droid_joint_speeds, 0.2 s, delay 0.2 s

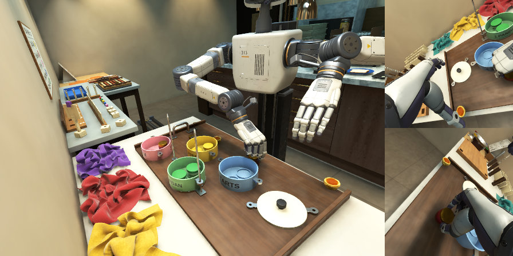R joints 80 -1 -96 82 77 -46 5, 459 220 48, 0 0 -100, 17 99 0, 23, tips 15 20 124, 15 71 125, 6 44 72, -10 40 64, -21 39 58. L joints 92 92 -82 128 72 -69 41, 452 381 206, 0 0 -100, -100 -4 0, 96, tips 15 29 113, 21 -123 113, 4 -123 114, -12 -124 110, -29 -118 91. Torso joints 649. Base. Camera 1019 556 488, -58 -69 -43, -73 68 -10

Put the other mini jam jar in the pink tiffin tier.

[0.29, 0.26, 0.18, 0.19, 0.33, -0.20, -0.12, 0.92, 0.000, 0.000, 0.000, 0.000, 0.000, 0.000, 0.000, 0.001, -0.006, 0.000, 0.000, 0.000, 0.000, 0.000, 0.000, 0.00, -0.01, 0.00, 0.00, -0.01, 0.00, 0.01, 0.00, 0.000, 0.000, 0.000, 0.000, 0.000, 0.000, 0.000, 0.000, 0.000, 0.000, 0.000, 0.000, 0.000, 0.000, 0.000, 0.003, 0.000, 0.000, 0.00]
